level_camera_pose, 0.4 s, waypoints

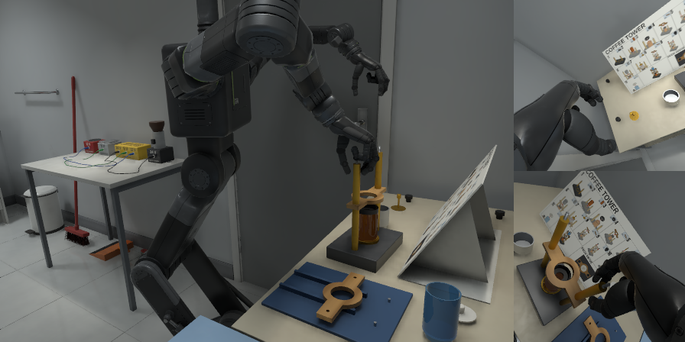R 235 246 868, 1 100 0, 99 -1 -13, 23, tips 15 28 124, 24 66 125, 6 66 126, -10 40 66, -21 40 59. L 381 86 1271, 0 100 0, -86 0 51, 70, tips 15 -4 124, 24 -89 126, 6 -90 126, -10 -40 66, -22 -39 59. Base. Camera 503, -1 27 96, 100 5 0
R559561467501600500599499487023t500500500i500500500m500500500r500500500l500500500 L595522568500600500414500551070t500500500i500500500m500500500r500500500l500500500 B500500500

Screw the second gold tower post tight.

R559561467501600500599499487013t500505500i500495500m500494499r500501499l500499501 L595522568500600500414500551071r500500499
